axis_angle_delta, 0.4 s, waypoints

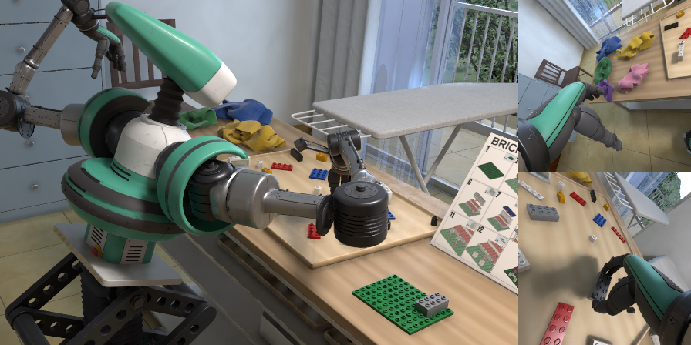R 513 -149 60, 0 0 -100, 80 61 0, 59, tips 15 10 124, 24 84 125, 6 84 125, -10 43 56, -22 42 51. L 196 471 289, -2 0 -100, -90 -43 2, 96, tips 15 12 123, 21 -106 124, 4 -106 125, -13 -107 122, -28 -104 102. Base. Camera -512 -1130 719, 57 72 -39, 80 -60 5

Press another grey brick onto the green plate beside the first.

right position: -0.9 -13.3 3.2; rotation: -0.01 0.01 -1.00 14.4; gripper: 4.4; thumb: 0.1 1.7 -0.2; index: -0.1 -0.9 -0.1; middle: 0.0 -0.9 -0.2; ring: 0.0 -0.1 0.0; little: 0.0 0.0 0.0
left position: 0.0 0.0 0.0
